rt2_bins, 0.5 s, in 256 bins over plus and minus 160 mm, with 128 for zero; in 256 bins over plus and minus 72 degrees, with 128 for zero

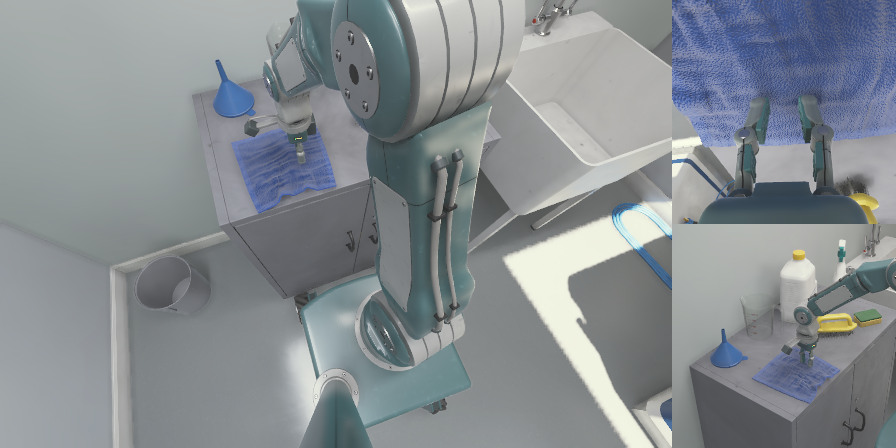R 450 85 933, 1 0 -100, 100 -7 1, 23. Camera 1 137 1461, 42 -13 -90, -30 -95 0

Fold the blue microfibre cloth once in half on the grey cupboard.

0 55 87 134 128 128 142 190
